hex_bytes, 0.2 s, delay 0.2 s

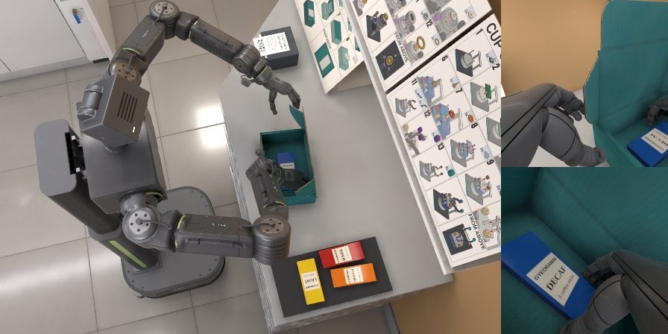R 112 1520 514, 1 100 0, 99 -1 13, 69, tips 12 -1 105, 17 80 106, 3 80 105, -11 80 103, -23 80 90. L 93 1407 716, 16 76 -62, -96 26 7, 49, tips 13 -9 105, 17 -71 105, 3 -70 105, -11 -71 102, -23 -72 92. Base. Camera 1534, -1 94 35, 100 1 0

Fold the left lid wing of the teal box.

8008008008008008005A58068628028007C28068007F07FB800800800800800800800800800800800800664800800800800800800800800800800800800800800800800800800
